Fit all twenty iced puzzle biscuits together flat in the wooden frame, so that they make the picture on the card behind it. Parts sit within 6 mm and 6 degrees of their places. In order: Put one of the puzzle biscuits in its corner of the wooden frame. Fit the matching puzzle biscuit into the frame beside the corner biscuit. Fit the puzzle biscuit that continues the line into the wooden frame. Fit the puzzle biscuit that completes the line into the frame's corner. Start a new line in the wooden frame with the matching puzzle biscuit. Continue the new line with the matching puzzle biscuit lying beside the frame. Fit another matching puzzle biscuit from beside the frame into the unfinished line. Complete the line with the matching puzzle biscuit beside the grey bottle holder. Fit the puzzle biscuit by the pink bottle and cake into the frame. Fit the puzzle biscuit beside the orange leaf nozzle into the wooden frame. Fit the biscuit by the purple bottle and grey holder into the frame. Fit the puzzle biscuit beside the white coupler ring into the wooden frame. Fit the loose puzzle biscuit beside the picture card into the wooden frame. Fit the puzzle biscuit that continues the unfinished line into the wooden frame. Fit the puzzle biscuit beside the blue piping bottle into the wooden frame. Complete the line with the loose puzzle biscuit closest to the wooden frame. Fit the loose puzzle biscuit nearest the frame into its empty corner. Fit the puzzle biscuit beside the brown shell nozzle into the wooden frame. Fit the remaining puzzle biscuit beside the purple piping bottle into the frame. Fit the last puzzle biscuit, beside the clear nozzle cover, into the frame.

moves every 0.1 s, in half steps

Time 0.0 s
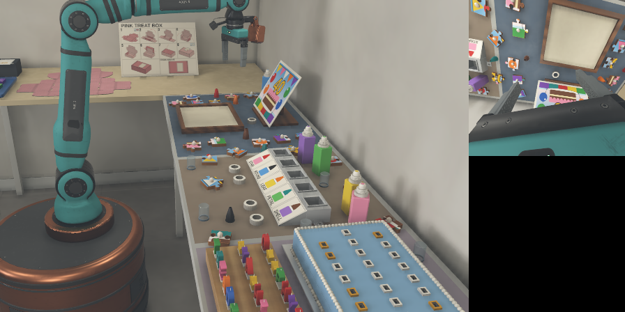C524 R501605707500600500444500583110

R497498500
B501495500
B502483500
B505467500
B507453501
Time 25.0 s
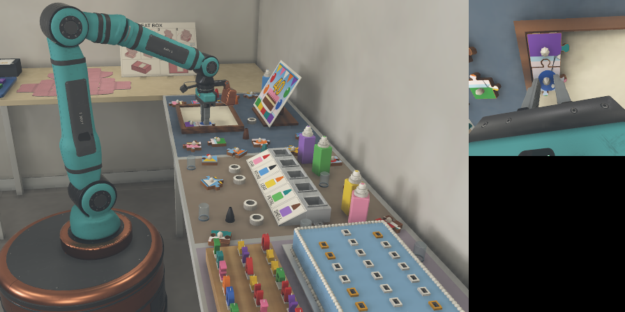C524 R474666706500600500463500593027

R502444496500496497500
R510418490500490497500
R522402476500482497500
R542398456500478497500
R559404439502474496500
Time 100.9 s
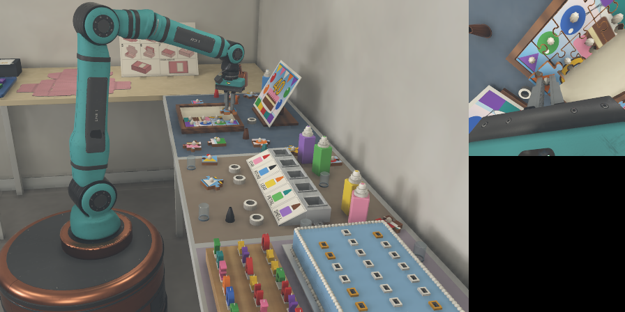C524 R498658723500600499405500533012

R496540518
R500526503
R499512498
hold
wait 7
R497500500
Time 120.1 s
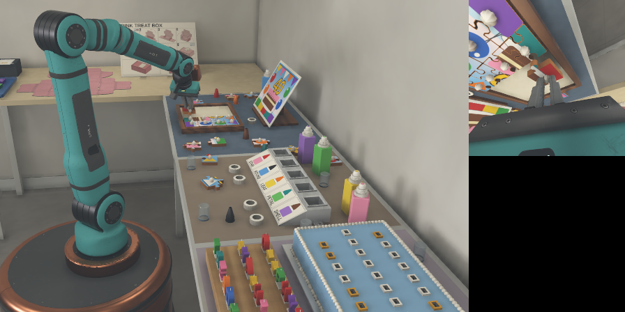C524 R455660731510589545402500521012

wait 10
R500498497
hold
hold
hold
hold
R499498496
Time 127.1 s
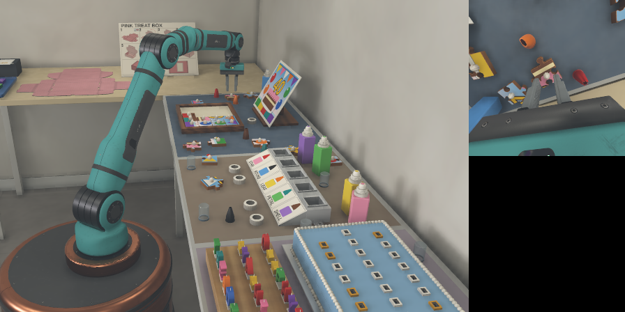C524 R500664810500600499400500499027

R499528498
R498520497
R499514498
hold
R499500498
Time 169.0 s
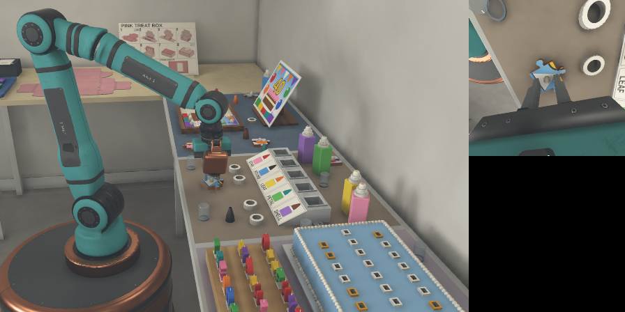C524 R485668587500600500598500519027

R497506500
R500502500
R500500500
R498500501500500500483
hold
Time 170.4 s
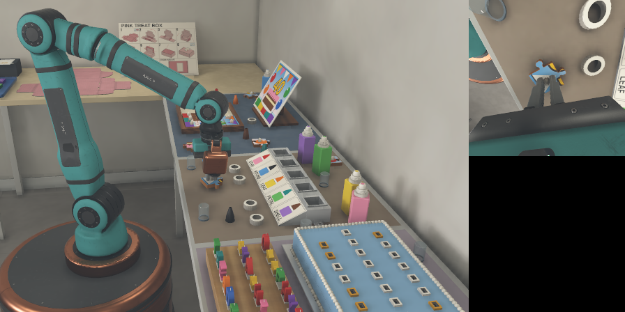C524 R485667587500600500598500519012

R500418520500488500500
R501430549500476500500
R504450576500464500500
R506472595500456500500
R504482599502452499500
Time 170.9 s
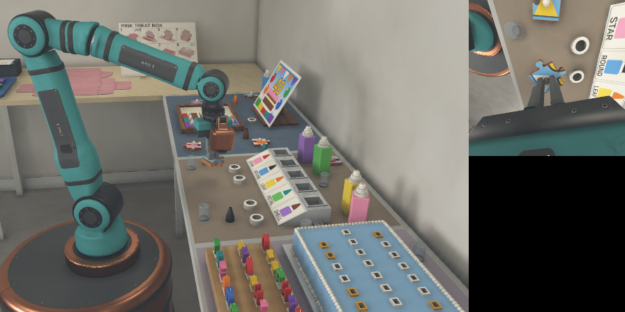C524 R486654599500600499593501537012

R504488596502452499500
R503490595502452499500
R505494594502452499500
R505494591503452500500
R506496588503452500500
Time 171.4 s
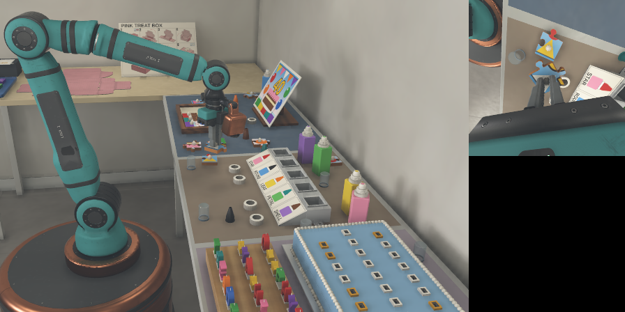C524 R487652619500600499574500568012

R504496586501452502500
R503496585500452500500
R505496584502452499500
R504498582502452499500
R505498581503452500500
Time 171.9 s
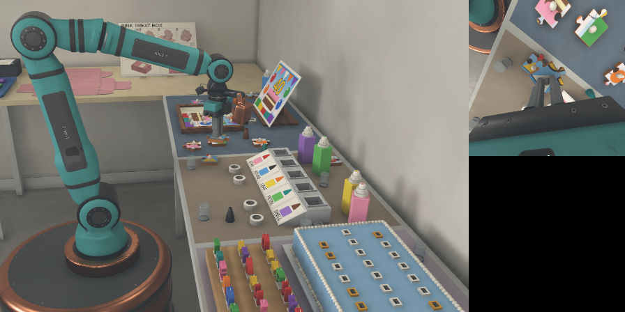C524 R488651638500600499545501589012

R505498581503452500500
R505498581503452500500
R504500579500452500500
R504498579500452500500
R504498579502452499500
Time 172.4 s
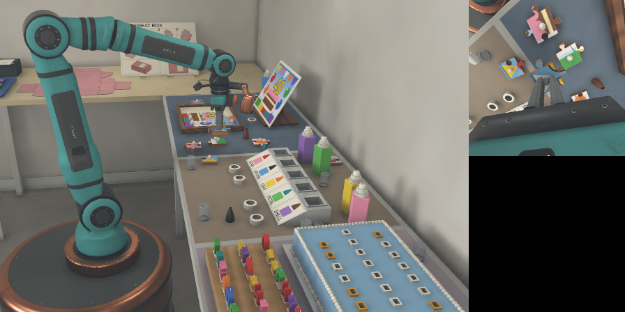C524 R489651655500600499510501600012

R504498579503454500500
R503498578503454500500
R504498579501452502500
R504500579500452500500
R504500579500452500500
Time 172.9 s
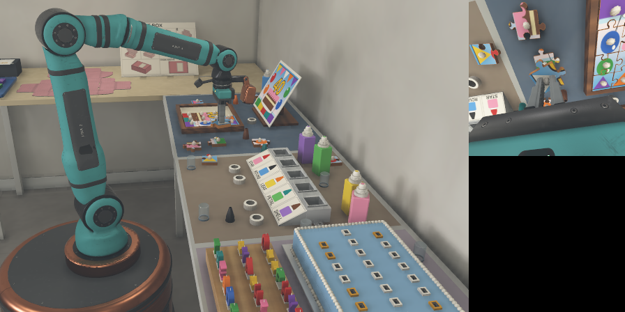C524 R490651673500600499474501596012

R504500579502454499500
R504500579503454500500
R504500579503454500500
R504498579500452500500
R505500581500452500500
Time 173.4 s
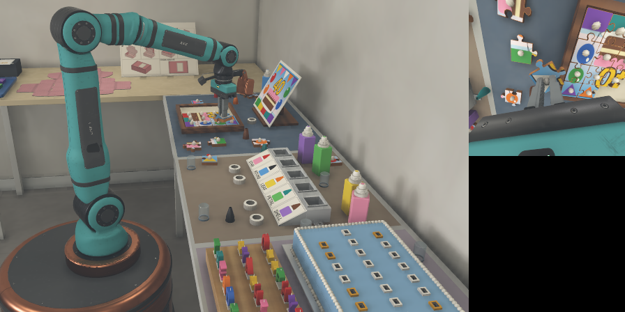C524 R492652690500600499441500581012

R505500584500452500500
R505502584501454502500
R504500586503454500500
R504502586503454500500
R504502589502452499500
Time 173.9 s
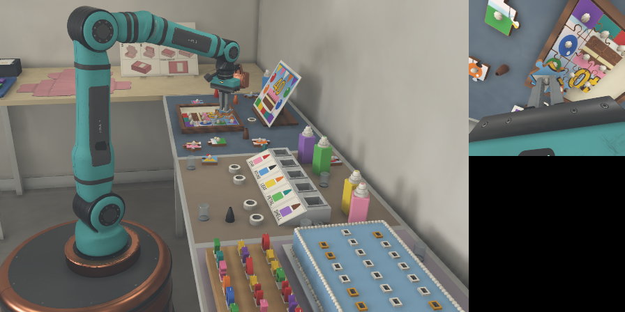C524 R493652709500600500417500555012

R505506591500452500500
R505508594500452500500
R506510592501456502500
R504514589501458502500
R505522574503464500500
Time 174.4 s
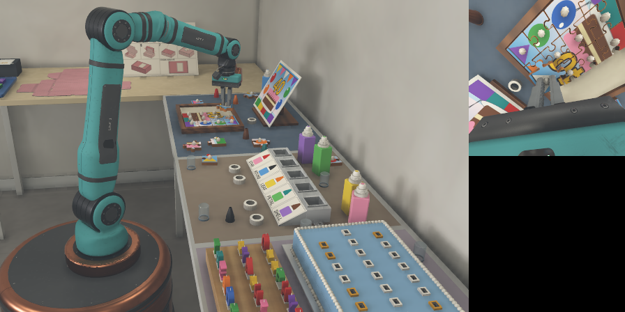C524 R494655730500600499403500523012

R503528558502472499500
R501532532502482499500
R500532513
R498522501
hold
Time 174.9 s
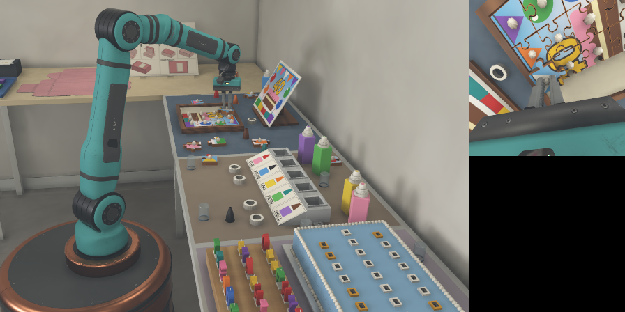C524 R495662737500600500400500509012

R499500498
hold
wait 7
R499496496
hold
hold
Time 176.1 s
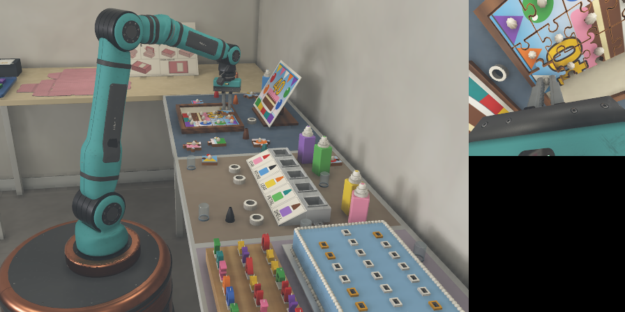C524 R495662737500600500400500509012

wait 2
R500498497
R500500497
R500504497
R499506498
R499508498
R499510498
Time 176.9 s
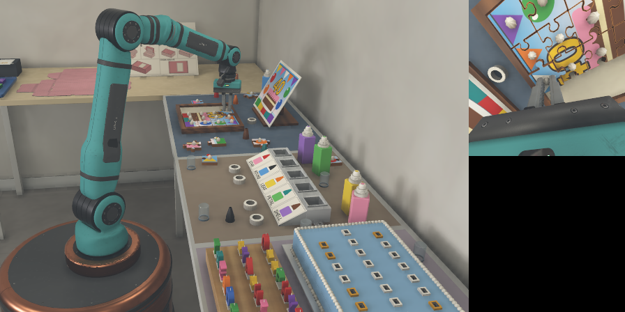C524 R495664737500600500400500509012

R500510497
R500508497
R499506498
R499504498
R499502498
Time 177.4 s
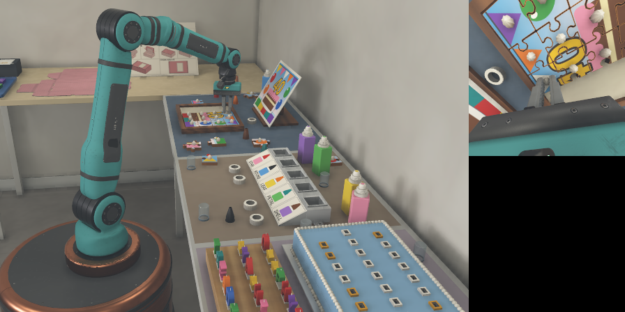C524 R495666737500600500400500509012

hold
hold
R499498498500502500515
hold
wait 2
R498486497
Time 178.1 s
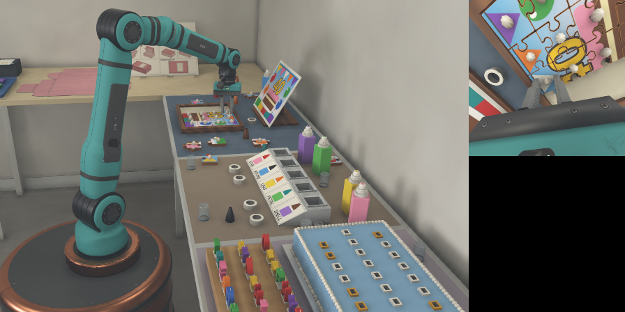C524 R495666737500600500401500510027

R498468497
R499442498500504500500
R502416499500512500500
R504396502500522500500
R505378506499532498500
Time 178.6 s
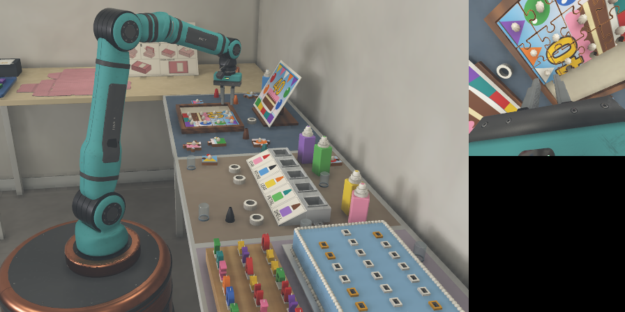C524 R495654737500600500401500516027

R510372517499536498500
R520372530499540498500
R535396551500542497500
R553432575499544498500
R566466596499544498500
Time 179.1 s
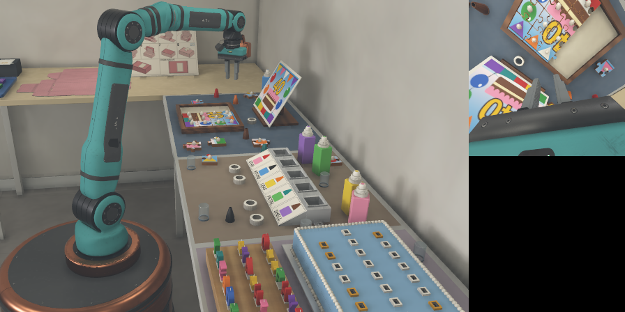C524 R501630746501600499411502545027

R573488608499544498500
R575498611499546498500
R574500610500546497500
R574500610499546498500
R574500610500546497500
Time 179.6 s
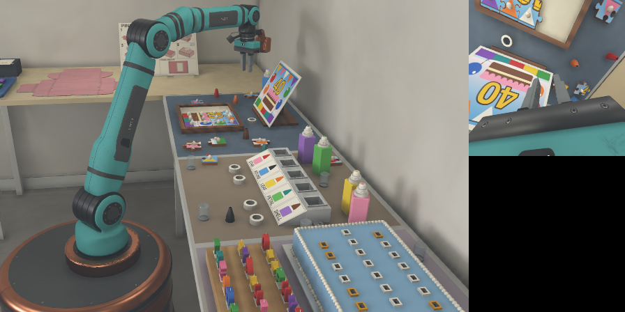C524 R517628770502600497431503572027

R575502611499544498500
R574506610499544498500
R567530600499544498500
R554564579499542498500
R538594554500540500500
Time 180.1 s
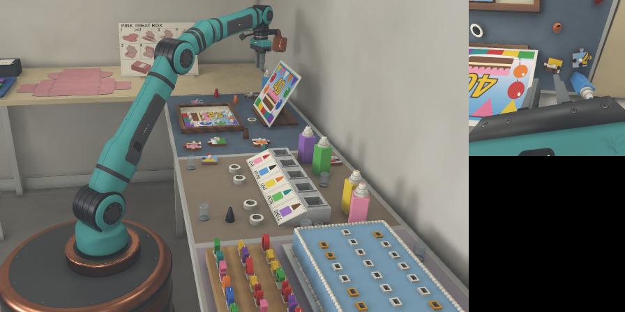C524 R532633793502600496459505591027

R521608532500536500500
R511604514500530500500
R504592505499524498500
R501574502500516497500
R500556500502510499500
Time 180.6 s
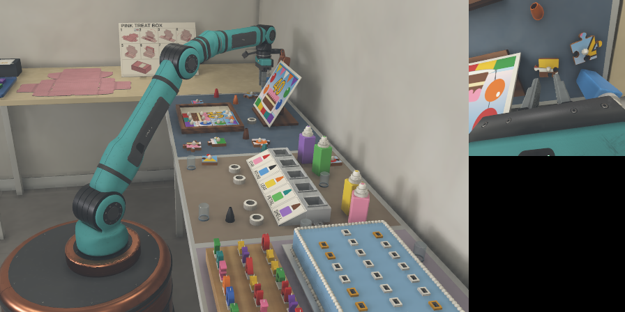C524 R535655797501600495480505598027

R499534498
hold
hold
hold
hold
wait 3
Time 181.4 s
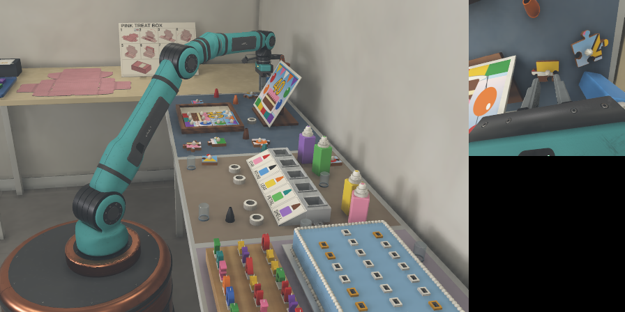C524 R535659797501600495482505598027

R499506498
R499516498
R499528498
R500534497
R500532497
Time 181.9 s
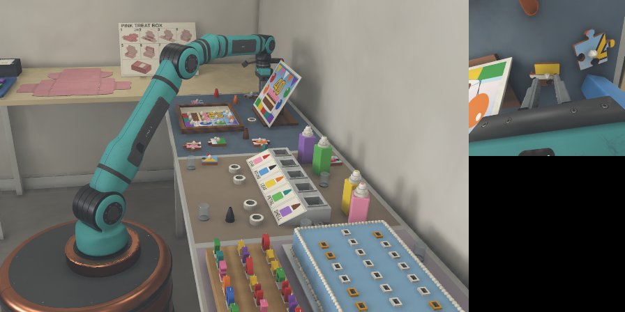C524 R535665797501600495482505598027

R500530497
R499522498
R499514498
R499506498
hold
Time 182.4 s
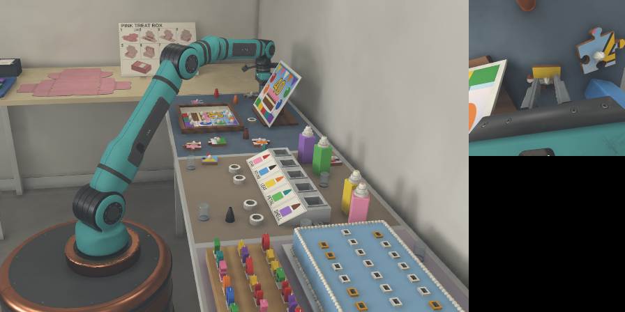C524 R535669797501600495482505598027

hold
R498498497500500500483
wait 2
R499496498
hold
R499496498500500500497
hold
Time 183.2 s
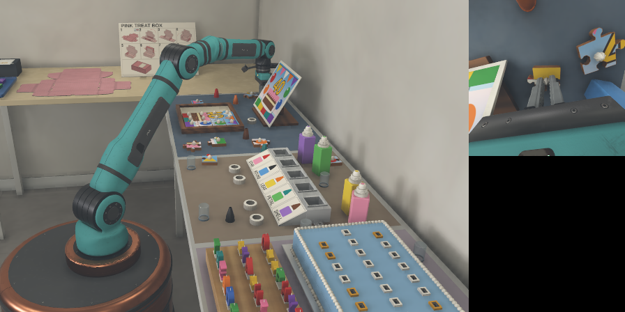C524 R535670797501600495482505598012

hold
R500478497
R500456497
R499426498
R498404497
R495384496500498500500
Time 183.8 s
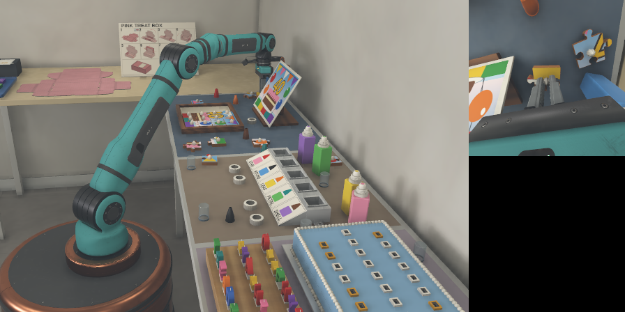C524 R535660797501600495482505598012

R491372492500496500500
R482368486
R469372478500496500500
R448388464500496500500
R427410452500494500500
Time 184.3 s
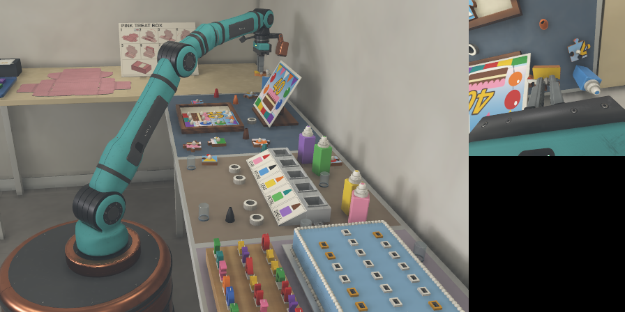C524 R531633794501600495479505598012

R408442436500494500500
R395472429500494500500
R390490425
R387496425500496500500
R388496423500494500500
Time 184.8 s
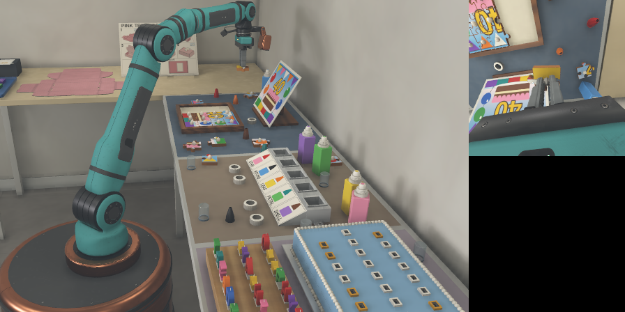C524 R509626780501600495475505597012

R387498425500494500500
R387496425500494500500
R388496423500496500500
R390496425500494500500
R388496423
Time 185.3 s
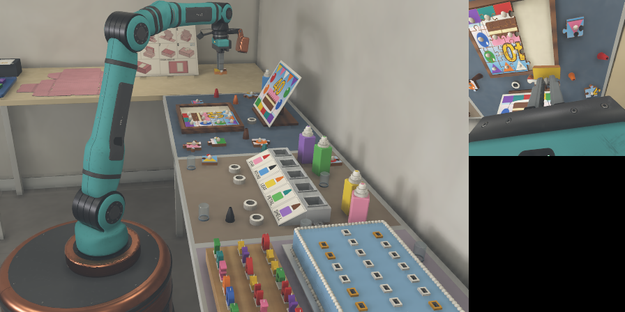C524 R485626764502600495471505596012

R388496426498494501500
R388500426498494501500
R395516429
R403540433501496502500
R422572446501496502500
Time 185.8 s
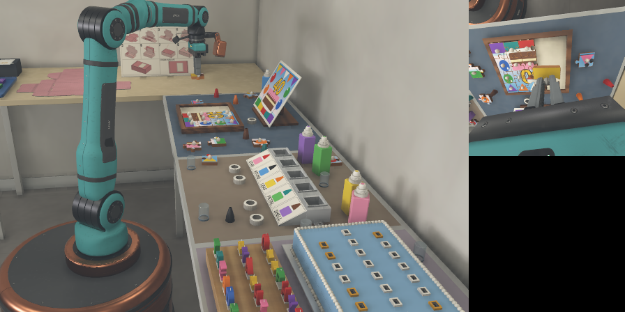C524 R461629748502600495467505594012

R444598462501494502500
R465612476
R479610485500496500500
R488596491
R495580494500498500500
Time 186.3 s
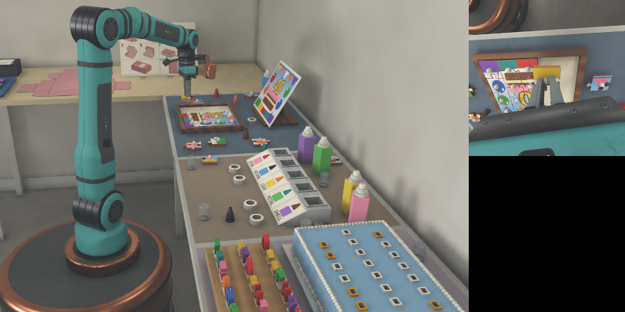C524 R453652743502600495464505593012

R498562497
R498544497
R499526498
hold
hold
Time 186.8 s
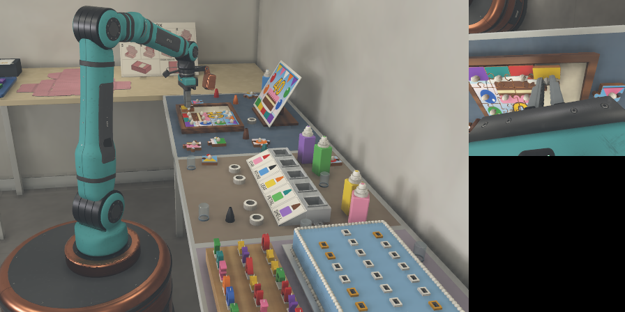C524 R453662743501600495464505593012

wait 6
R499498498
R499500498
R499504498
R499508498
R499510498
R499510498
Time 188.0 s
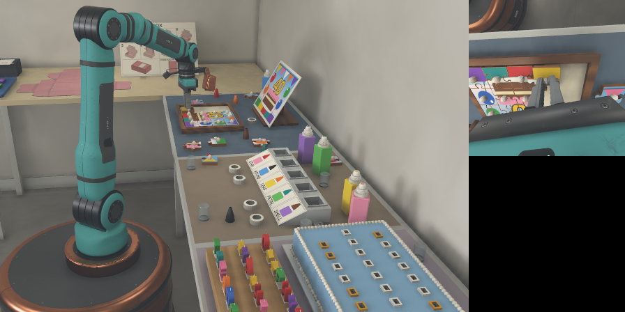C524 R453664743501600495464505593012

R498508497
R498508497
R498506497
R499504498
R499502498
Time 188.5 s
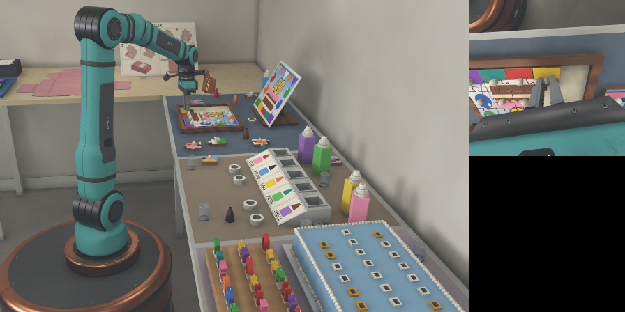C524 R453666743501600495464505593012

hold
R499496498
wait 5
R500498497500500500515
hold
hold
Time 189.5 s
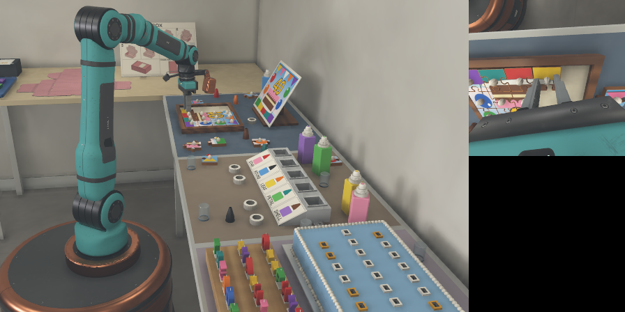C524 R453666743501600495464505593027

hold
R499486498
R499468498
R501450482
R506444451
R511448417503500500500
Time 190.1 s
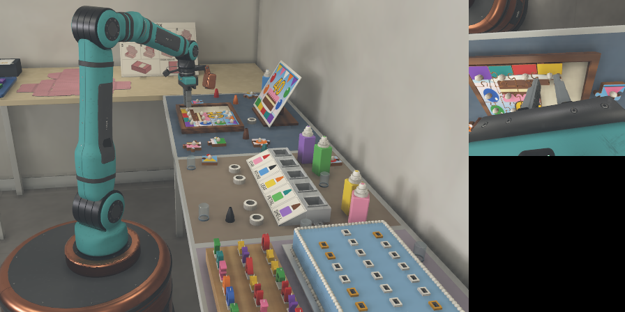C524 R453660740501600495464505593027

R515460389
R519472374503500500500
R520484366
R521490365
R521494365503500500500
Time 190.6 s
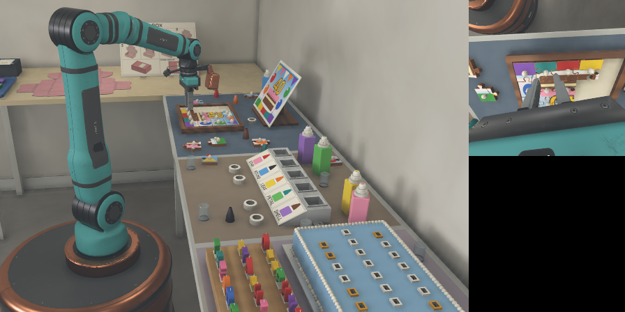C524 R457654714501600497464503593027

R521496365
R519496364
R519498364500500500500
R520500363
R521502367500502500500
